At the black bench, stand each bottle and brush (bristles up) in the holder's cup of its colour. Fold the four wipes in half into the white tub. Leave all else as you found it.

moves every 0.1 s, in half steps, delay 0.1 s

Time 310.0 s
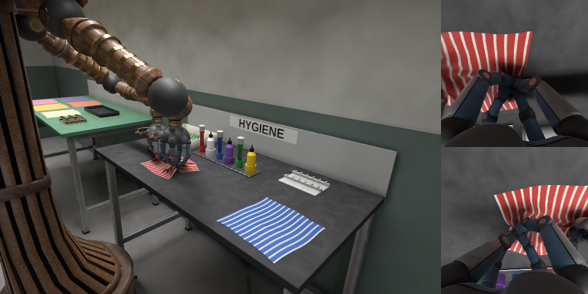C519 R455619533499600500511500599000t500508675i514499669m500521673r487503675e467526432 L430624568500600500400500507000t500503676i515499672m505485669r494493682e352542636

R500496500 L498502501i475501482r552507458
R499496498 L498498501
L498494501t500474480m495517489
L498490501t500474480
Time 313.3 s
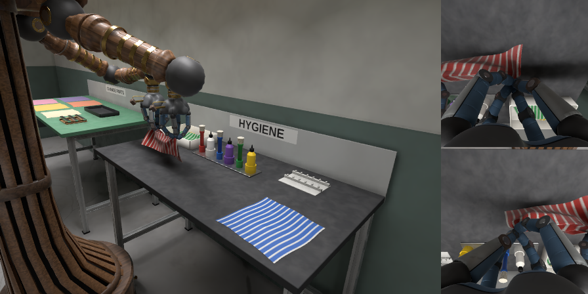C519 R455588542500600500502500600000t500508675i514499669m500521673r487503675e478513440 L423589577501600500400501502000t500501676i515499671m505487668r493491682e348530648

R478494542500498500500 L472494541500498500500
R478494542 L474496540
R475494541500498500500 L474496540501498502500
R475496541e512502555 L474496540
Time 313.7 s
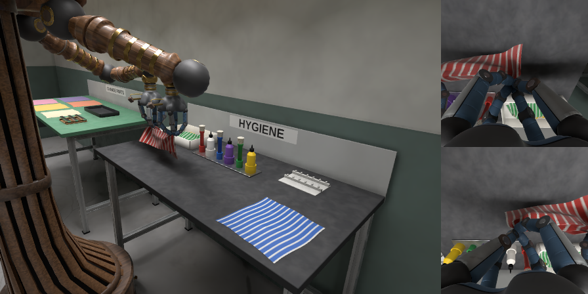C519 R450587553500600500500500600000t500508675i514499669m500521673r487503675e481515452 L417587587501600500400501500000t500501676i515499671m505487668r493491682e339529654

R477496540502498499500e510500551 L474496540500498500500
R481494536e506504547 L476494534500498500500
R483494530500498500500 L479494528
R487496521 L486496519
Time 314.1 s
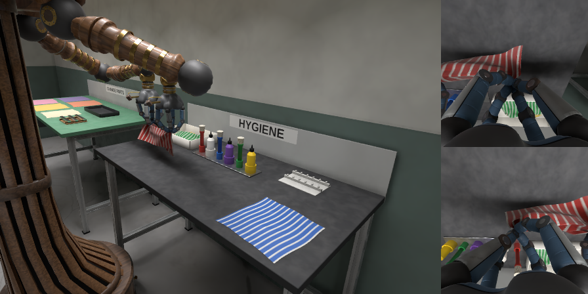C519 R445586561500600500499500600000t500508675i514499669m500521673r487503675e483516463 L412587595501600500400501499000t500501676i515499671m505487668r493491682e331529658

R490498515 L490498515
R495498507
L497498502
hold
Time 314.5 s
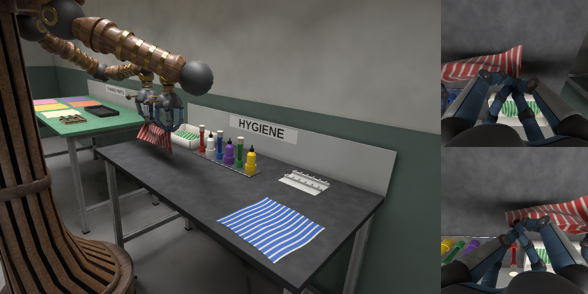C519 R444586564500600500499500600000t500508675i514499669m500521673r487503675e483517468 L411586598500600500400500499000t500501676i515499671m505487668r493491682e328528659

L497500499500498500500
L497500499
hold
hold
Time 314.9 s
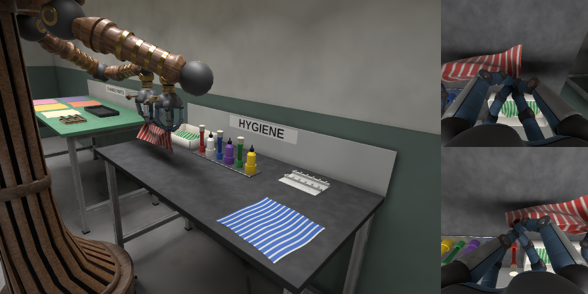C519 R444586564500600500499500600000t500508675i514499669m500521673r487503675e483517467 L411586598500600500400500498000t500501676i515499671m505487668r493491682e328529659

hold
hold
hold
hold
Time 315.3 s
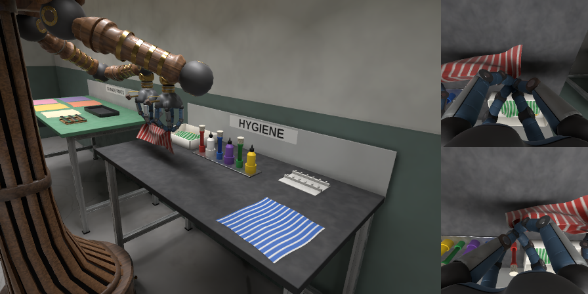C519 R444586564500600500499500600000t500508675i514499669m500521673r487503675e483517467 L411586598500600500400500498000t500501676i515499671m505487668r493491682e328529659

hold
hold
hold
hold
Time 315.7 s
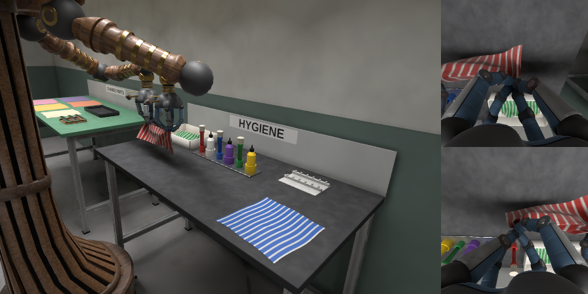C519 R444586564500600500499500600000t500508675i514499669m500521673r487503675e483517467 L411586598500600500400500498000t500501676i515499671m505487668r493491682e328529659

hold
hold
hold
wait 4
R494498506 L494498506e496492505
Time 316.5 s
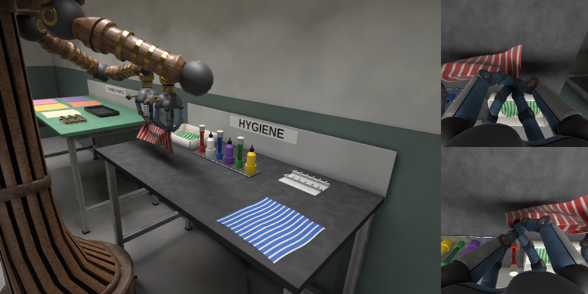C519 R444586564500600500499500600000t500508675i514499669m500521673r487503675e483517467 L411586598500600500400500498000t500501676i515499671m505487668r493491682e328529659

R491500512 L491498512
R487500521 L487500521
R483500528 L483500528
R480498534 L481500536
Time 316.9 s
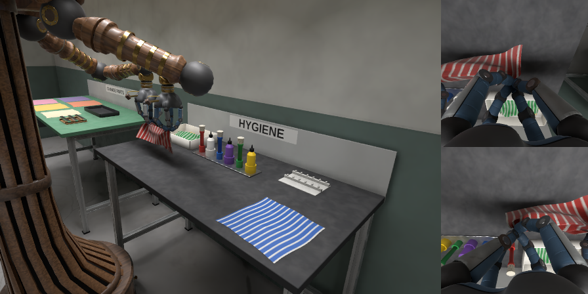C519 R442586567500600500499500600000t500508675i514499669m500521673r487503675e483517471 L409587602500600500400500498000t500501676i515499671m505487668r493491682e325528661

R477500540 L477500540
R476500543 L475500541
R476500543 L476500543
R477500540 L478500542e465486515
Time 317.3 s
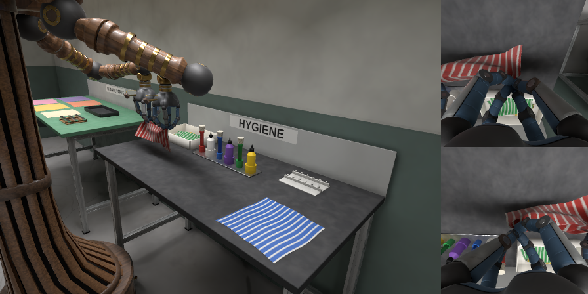C519 R438587576500600500499500600000t500508675i514499669m500521673r487503675e483519481 L405587611500600500400500498000t500501676i515499671m505487668r493491682e317527663

R477500540 L477500540
R477500540e494500551 L477500540
R478500542e494498551 L478500542
R480500543e493498550 L480500543
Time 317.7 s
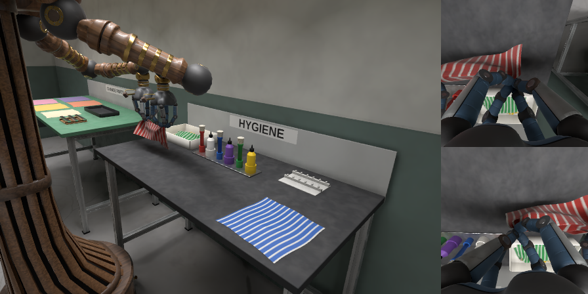C519 R433587586500600500499500600000t500508675i514499669m500521673r487503675e482520492 L400587620500600500400500498000t500501676i515499671m505487668r493491682e308524666

R482502542e490502547 L483502544
R489504543 L490504544
R498508542 L498508542
R507510542 L509510541
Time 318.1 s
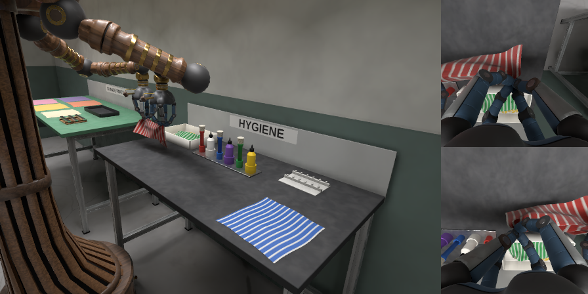C519 R430588594500600500499500600000t500508675i514499669m500521673r487503675e480520503 L397588629500600500400500498000t500501676i515499671m505487668r493491682e300523667

R515512540 L515512540
R524514535 L522514536
R528514530 L528514530
R530514529 L532514528
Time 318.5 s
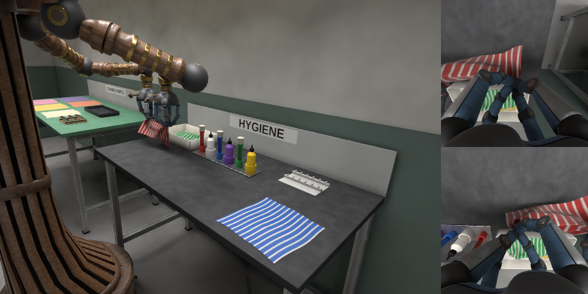C519 R434591605500600499499501600000t500508675i514499669m500521673r487503675e478520509 L401591639500600500400500498000t500501676i515499671m505487668r493491682e301522667

R530516529e498494517 L530514529
R532516528 L530516529
R532514528 L532516528e530494500
R529516527 L531516526
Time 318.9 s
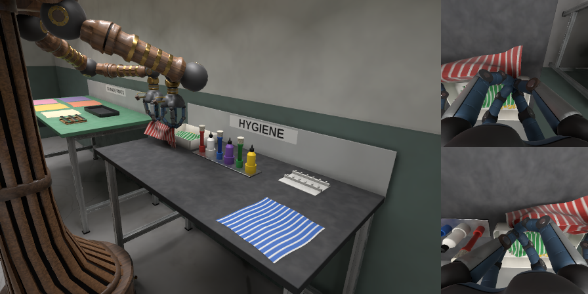C519 R442595612500600500499500600000t500508675i514499669m500521673r487503675e477519513 L409595646500600500400500498000t500501676i515499671m505487668r493491682e306522667

R529518527 L529516527
R531518526 L529516527
R529516527 L529516527
R529516527 L529518527
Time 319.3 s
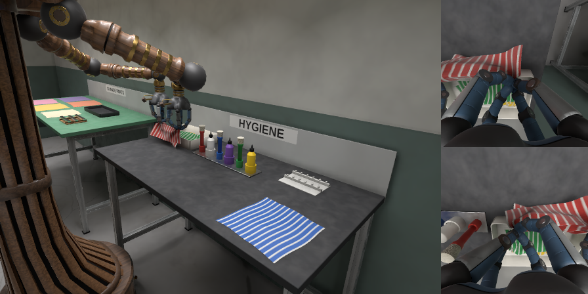C519 R448599618499600500499500600000t500508675i514499669m500521673r487503675e475520517 L415599653500600500400500498000t500501676i515499671m505487668r493491682e311522667

R532516528 L532516528
R532516528e490494528 L532514528e537494496
R532514528 L530514529
R530512529 L532514528
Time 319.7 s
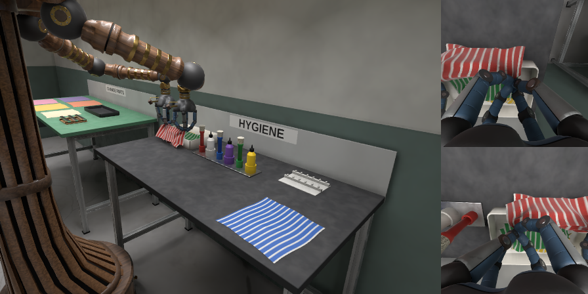C519 R455603625499600499499501600000t500508675i514499669m500521673r487503675e473519522 L422603659500600500400500498000t500501676i515499671m505487668r493491682e318521666

R530512529 L532512528
R532514528 L530512529
R532514528 L530512529
R530514529 L532514528
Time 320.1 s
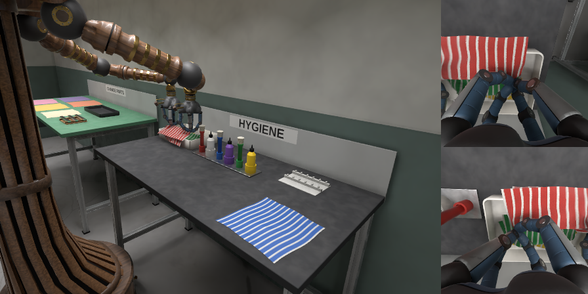C519 R463607632499600499499501600000t500508675i514499669m500521673r487503675e471519528 L430607666500600500400500498000t500501676i515499671m505487668r494491682e325521664

R532514528e482492537 L532514528e546492488
R531514526 L530514529
R531514526 L530514529
R528514526 L527514524
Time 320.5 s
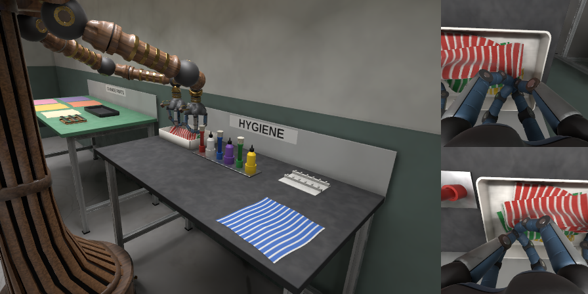C519 R470610639499600500499500600000t500508675i514499669m500521673r487503675e467518535 L437611673500600500400500498000t500501676i515499671m505487668r494491682e333520662

R524514523 L525512520
R520512519 L521512518
R518510515 L518510515
R514506513 L514506513
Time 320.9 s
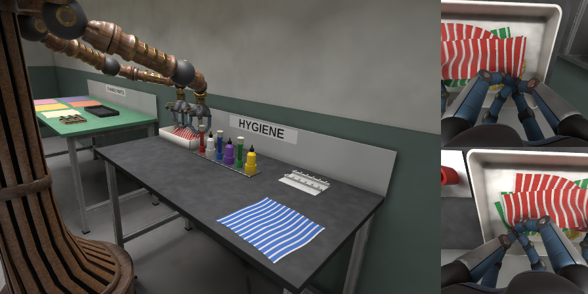C519 R475614644499600500499500600000t500508675i514499669m500521673r487503675e462518542 L442614678500600500400500498000t500501676i515499671m505487668r494491682e341520658

R512504509 L512504509
R508502507 L508504507
R506502503 L505502504
L501500502
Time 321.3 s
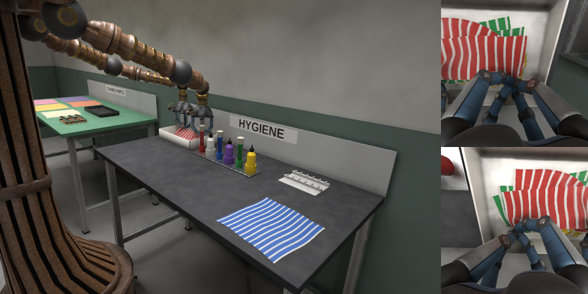C519 R478615647499600500499500600000t500508675i514499669m500521673r487503675e459517547 L445616681500600500400500498000t500501676i515499671m505487668r494491682e346520656

hold
hold
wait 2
L500498496
R499498494
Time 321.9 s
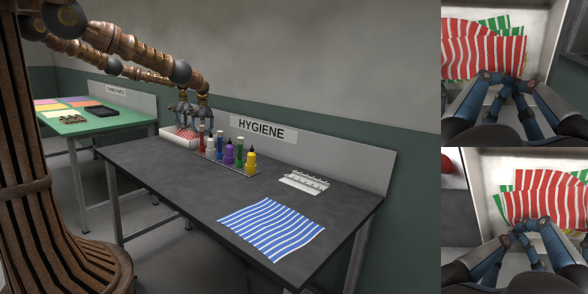C519 R478616647500600500499500600000t500508675i514499669m500521673r487503675e458518547 L445616681500600500400500498000t500501676i515499671m505487668r494491682e346520656

L500496496
hold
hold
hold
R498488497 L496490497
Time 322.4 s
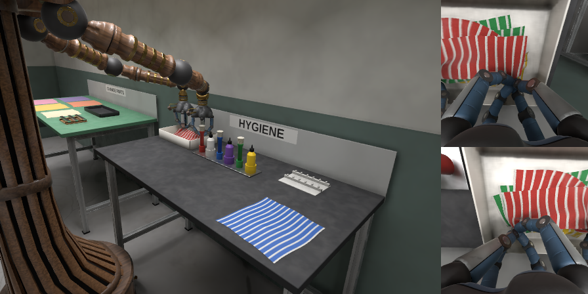C519 R478616647500600500499500600000t500508675i514499669m500521673r487503675e459518546 L446616681500600500400500498000t500501676i515499671m505487668r494491682e346520656

R497480495 L495480496
R496470493 L494470494e503484505
R495462491 L493462492
R492450490e515478494 L492452490
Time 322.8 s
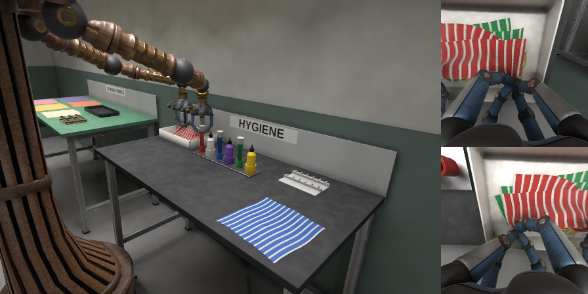C519 R478611646500600500499500600000t500508675i514499669m500521673r487503675e461517545 L445611680500600500400500498000t500501676i515499671m505487668r494491682e344518657

R490446490e516476496 L491444489
R489442488e516478491 L489442488
R487442484e516480491 L488444486
R485446481e516482487 L482446485
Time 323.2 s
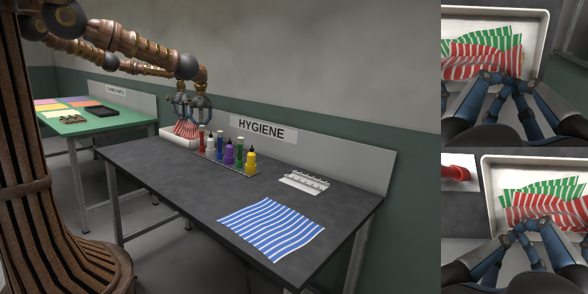C519 R476601644500600500499500600000t500508675i514499669m500521673r487503675e466512541 L443601679501600501400501498000t500501676i515499671m505487668r494491682e340514661

R478450478e516484487 L478448478
R471460473 L472460470
R464470465 L464472465
R462486460 L461486462e473504508
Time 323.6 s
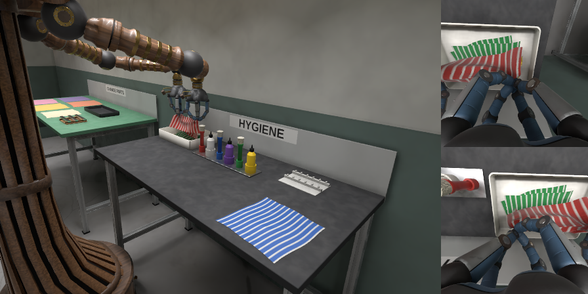C519 R471590639500600501499499600000t500508675i514499669m500521673r487503675e471508535 L438590673501600501400501498000t500501676i515499671m505487668r494491682e334511665

R459502459 L460502461e472508507
R460516461 L460516461
R463524463 L461524462
R463526463 L463526463
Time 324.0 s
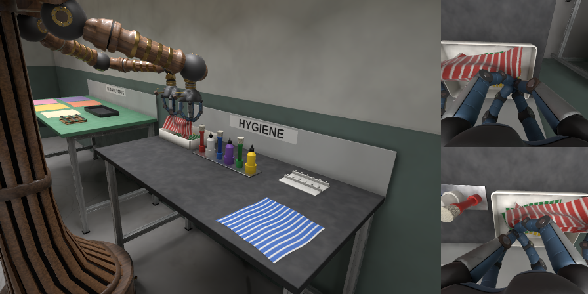C519 R462591631500600501499499600000t500508675i514499669m500521673r487503675e474511527 L429591665501600501400501498000t500501676i515499671m505487668r494491682e325513667

R461526462e500520479 L463524463
R462524461e501516481 L461522462
R462520461e500520479 L460522461
R460522461e500522479 L462522460
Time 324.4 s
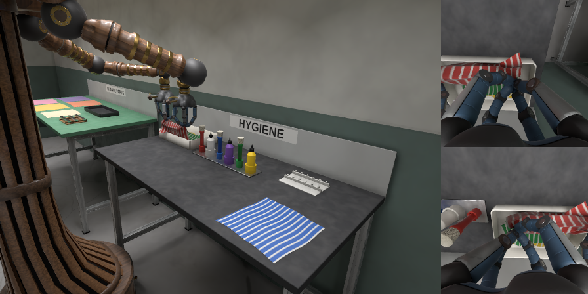C519 R454597623500600500499500600000t500508675i513499669m500521673r487503675e475516521 L421597657501600501400501498000t500501676i515499671m505487668r494491682e317519667

R460520461 L462520460
R460518461 L461518462e475516496
R462516460 L459516463e475514496
R460516461 L459516459e475516496
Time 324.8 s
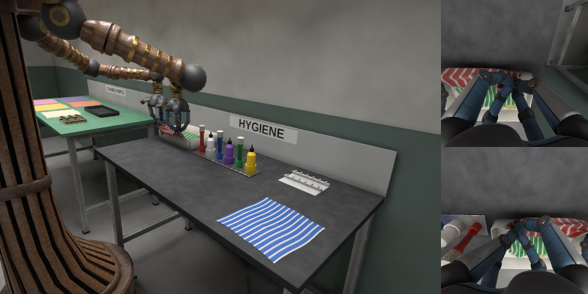C519 R445601614500600501499499600000t500508675i513499669m500521673r487503675e476521515 L412601649501600501400501498000t500501676i515499671m505487668r494491682e310523666

R459514459 L459516459
R460514461 L460514461
R460516461 L460514461
R460518461e496516484 L460518461
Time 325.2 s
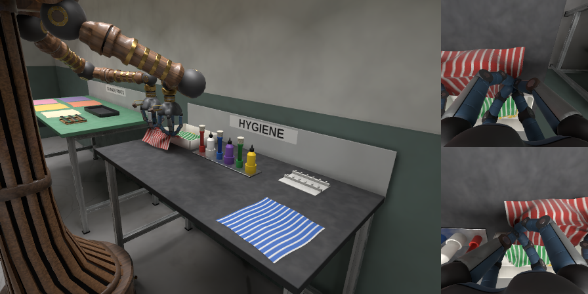C519 R436605606500600500499500600000t500508675i513499669m500521673r487503675e475525510 L403605640501600500400501498000t500501676i515499671m505487668r494491682e302527665

R460518461e496514484 L460518461
R462520460e495518482 L461520462
R462520460 L462520461
R461520462 L462520460
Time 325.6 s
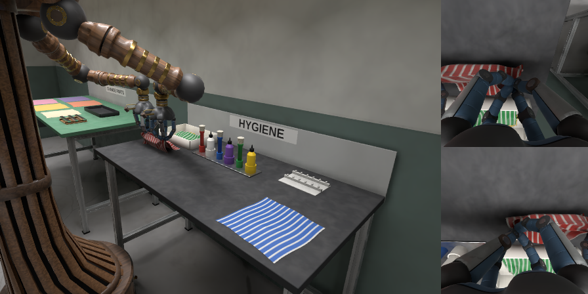C519 R427610598500600500499500600000t500508675i513499669m500521673r487503675e474529505 L395610632501600500400501498000t500501676i515499671m505487668r494491682e296531663

R461520462 L460520461e477510492
R460522461 L461522462
R461520462 L462520461
R462520460 L462520461
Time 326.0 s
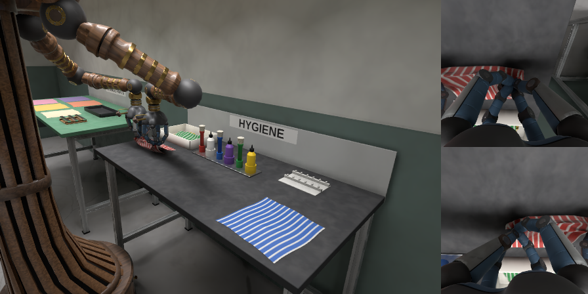C519 R419614589500600500499500600000t500508675i513499669m500521673r487503675e473534501 L386615624501600500400501498000t500501676i515499671m505487668r494491682e289534661

R462520461e495514487 L460520461
R464516465 L464516465
R469514469 L469514469
R475512475 L475512475
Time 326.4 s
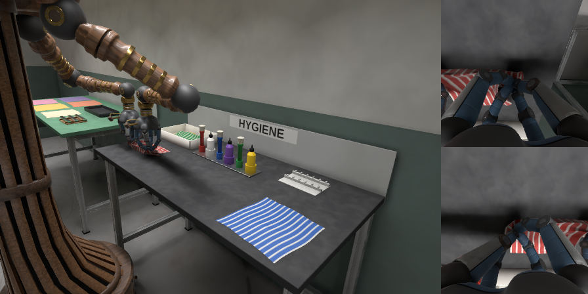C519 R411618582500600500499500600000t500508675i513499669m500521673r487503675e471538497 L378619616501600500400501498000t500501676i515499671m505487668r494491682e284538658

R478510478 L479510479
R483506482 L484506484
R489504488 L488504486
R494502494
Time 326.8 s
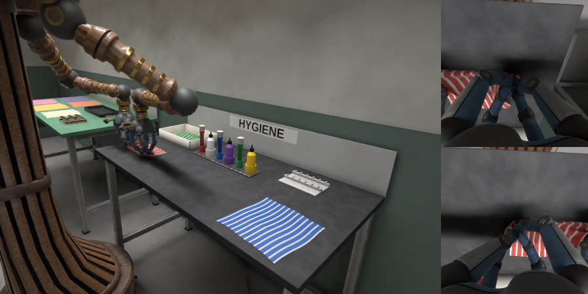C519 R407621578500600500499500600000t500508675i513499669m500521673r487503675e470540495 L374621612501600500400501498000t500501676i515499671m505487668r494491682e280539657

hold
hold
hold
hold
hold
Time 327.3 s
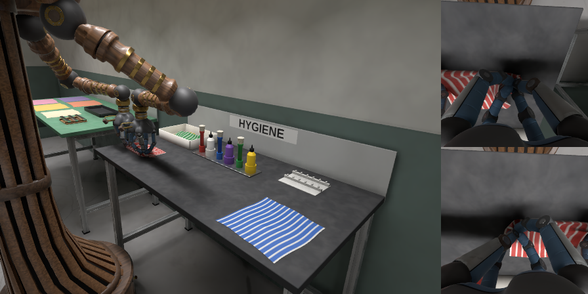C519 R406621577500600500499500600000t500508675i513499669m500521673r487503675e469540495 L374621612500600500400500498000t500501676i515499671m505487668r494491682e280539657

R500500500
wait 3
Rt500517487i485501490m500474483r530497477
Rt500495499i501501500m500491495r509497492
Rt500469505i520501508m500512504r482497502
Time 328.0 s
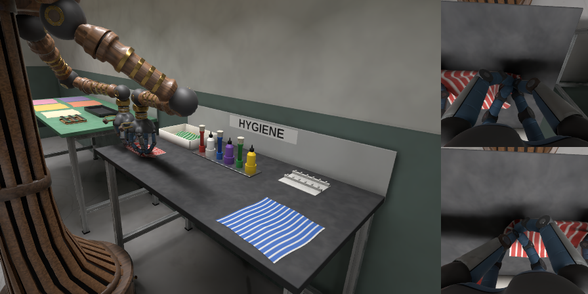C519 R406621578500600500499500600000t500508675i514499669m500521673r487503675e469540495 L374621612500600500400500498000t500501676i515499671m505487668r494491682e280539657

Rt500456503i527502509m500521505r473499503
Rt500462504m500521506r476501504
hold
Rt500491500
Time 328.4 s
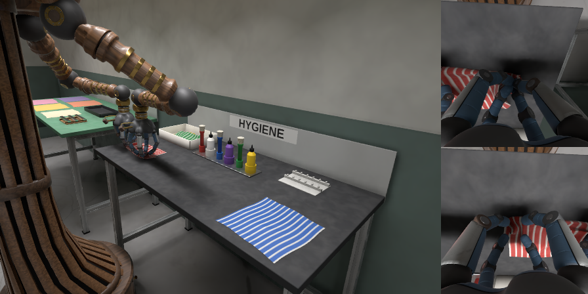C519 R406621578500600500499500600049t500468680i537500678m500537678r464500678e469540495 L374621612500600500400500498000t500501676i515499671m505487668r494491682e280539657

Rt500496499
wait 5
R501498497
hold
hold
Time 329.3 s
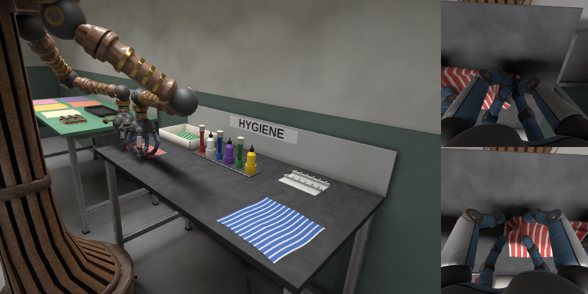C519 R407621578500600500499500600061t500460679i541500679m500541679r460500679e469540495 L374621612500600500400500498000t500501676i515499671m505487668r494491682e280539657

R499498498
hold
hold
R499498498
hold
hold
R499498498
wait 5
R499494498
R501490497
R501486497
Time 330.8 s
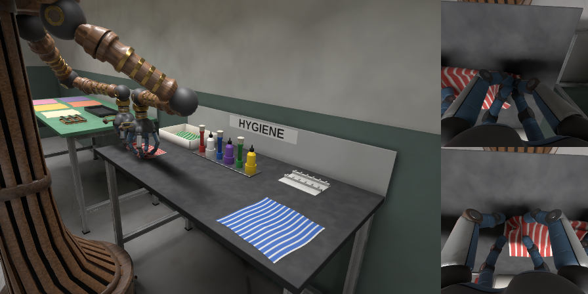C519 R406620578500600500499500600061t500460679i541500678m500541679r460500679e469540495 L374621612500600500400500498000t500501676i515499671m505487668r494491682e280539657

R500484500
R501480502
R502478503
R502482508
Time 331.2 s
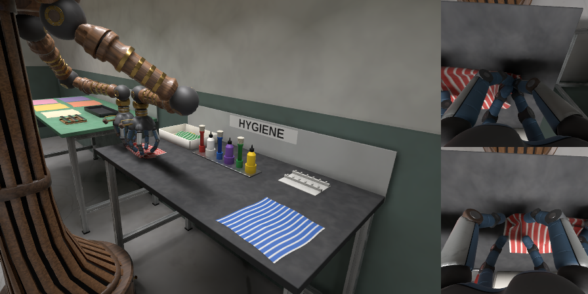C519 R407617578500600500499500600061t500460679i541500679m500541679r460500679e470539496 L374621612500600500400500498000t500501676i515499671m505487668r494491682e280539657

R501486511
R502492508
R503494505
R501496502
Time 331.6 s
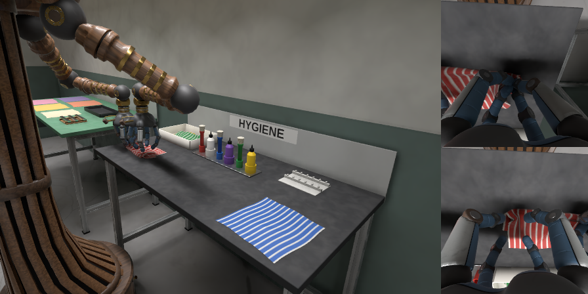C519 R407614580500600500499500600061t500460679i541500679m500541679r460500679e470538498 L374621612500600500400500498000t500501676i515499671m505487668r494491682e280539657

hold
hold
R503500501t500504500i496500500m500496500r504500500 L499494498
R507500505t500507498i491500497m500491497r509500497 L502488499500502500500
R512500509t500502500i499501500m500499500r501500500 L504482503
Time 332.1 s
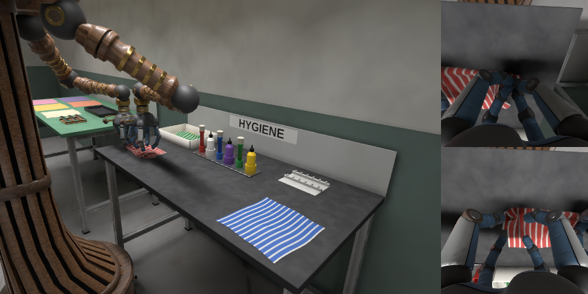C519 R408614581500600500499500600061t500460679i541500679m500541679r460500679e471538498 L374621612500600500400500498000t500501676i515499671m505487668r494491682e280539657

R517500514t500503499i495501499m500495499r505500499 L505478502500502500500
R521500518500502500500t500510496i486500495m500486495r514500495e505488509 L508470502
R524502519t500501500i499500500m500499500r501500500 L509466504500502500500
R528502521502502499500t500495502i505500502m500506502r494500502 L508466507
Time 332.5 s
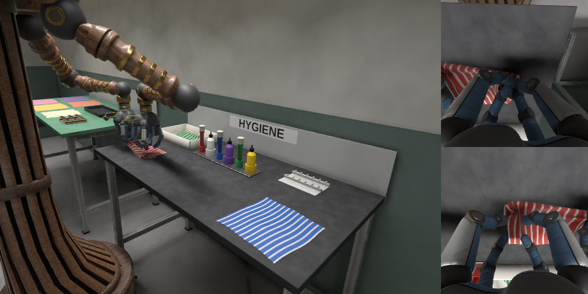C519 R412614584500600500499500600044t500468677i531500676m500531676r469500676e471537499 L375616613500600500400500500000t500501676i515499671m505487668r494491682e281537658

R528500521t500493503i509500504m500509504r491500504 L510466506500502500500
R528500521500502500500 L513466507
R525502520500502500500 L514468508
R525506520 L517470509
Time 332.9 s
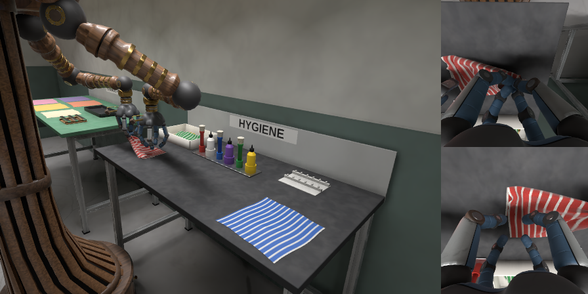C519 R418614589500600500501500600053t500463679i536500679m500536679r464500679e472535501 L377609615500600500400500502000t500501676i515499671m505487668r494491682e284534660

R524510519502502499500 L517470511500502500500
R519520514 L518470513
R515526510 L517472511
R507526505e497504506 L515474510e520484512
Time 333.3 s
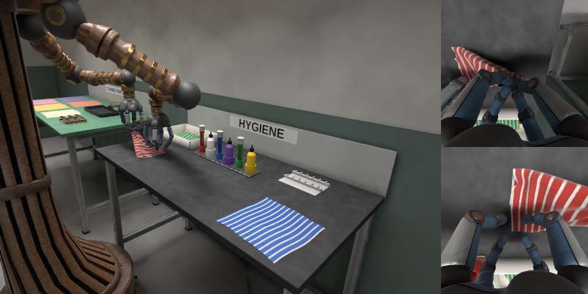C519 R423616594500600500502500600054t500463679i537500679m500537679r464500679e471535502 L381603617500600500400500502000t500501676i515499671m505487668r494491682e287532662

R503526501e497504504 L514478508
R502522499 L511482508
R502516499 L508484507
R500512500 L506488503
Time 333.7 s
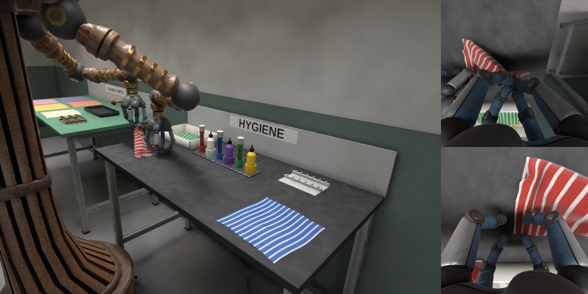C519 R424623595500600500502500600054t500463679i537500679m500537679r464500679e470537503 L384598620500600500400500502000t500501676i515499671m505487668r494491682e290529664

R499508498 L505492502
R499504498 L502494499
hold
hold
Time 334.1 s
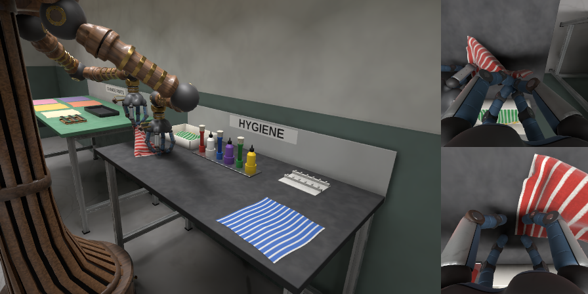C519 R424625595500600501502499600053t500463679i536499679m499536679r464500679e470537503 L386596621500600500400500502000t500501676i515499671m505487668r494491682e291528664

hold
hold
hold
Ri501501501m501502501 L502500499
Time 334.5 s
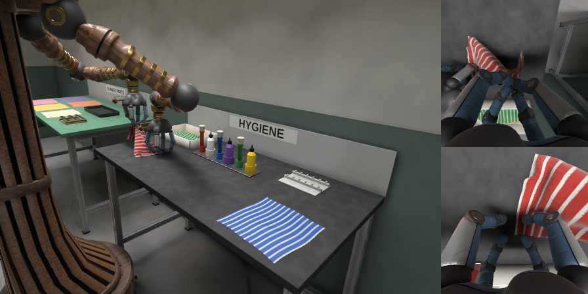C519 R424625595500600501502499600053t500463679i536499679m499536679r464500679e470538502 L386596621500600500400500502000t500501676i515499671m505487668r494491682e291528664

Rr499501500
hold
hold
Ri502502501
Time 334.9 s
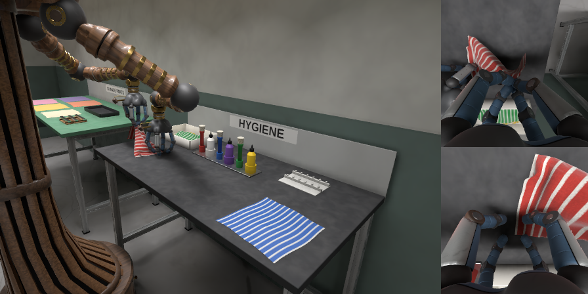C519 R424625595500600501502499600053t500463679i536499679m500536679r463500679e470538502 L386596621500600500400500502000t500501676i515499671m505487668r494491682e291528664

Rm502502501
hold
Rm502503501
Rr500499500
